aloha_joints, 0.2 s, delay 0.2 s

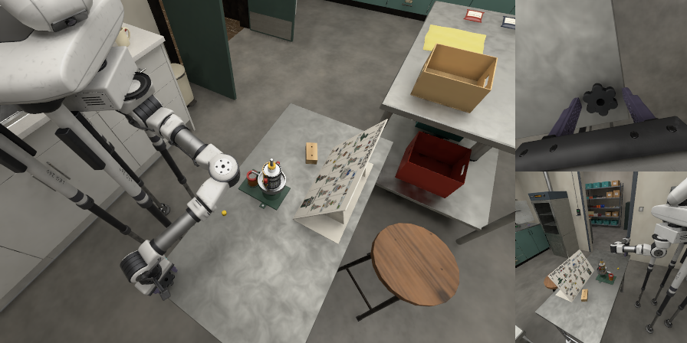R joints 32 80 100 104 102 83 -104, 282 -484 19, 0 0 -100, -55 -83 0, 70. Torso joints 682. Base. Camera 646 -635 928, -3 54 -84, 100 -2 -5
[0.564, 1.402, 1.746, 1.807, 1.776, 1.446, -1.815, 0.63, 0.682, 0.000, 0.000, 0.000]

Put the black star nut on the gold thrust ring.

[0.558, 1.398, 1.750, 1.811, 1.784, 1.436, -1.816, 0.37, 0.682, 0.000, 0.000, 0.000]
